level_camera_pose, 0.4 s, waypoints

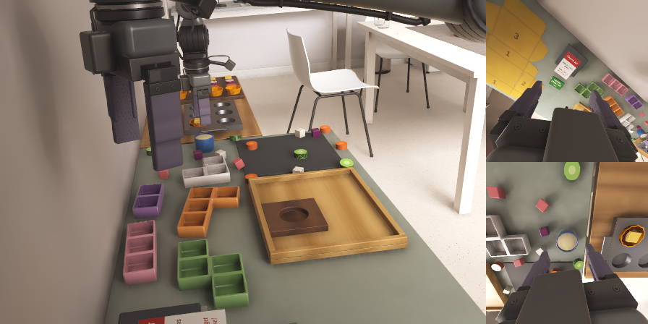R -139 418 1245, 0 100 0, -29 0 96, 71. L -113 180 463, -3 100 -6, -57 3 82, 94. Base. Camera 517, -3 41 91, 100 7 0
R465604561500600500471500596071 L472545366497600494443503582094 B500500500

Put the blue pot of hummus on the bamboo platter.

R466620562500600500471500596071
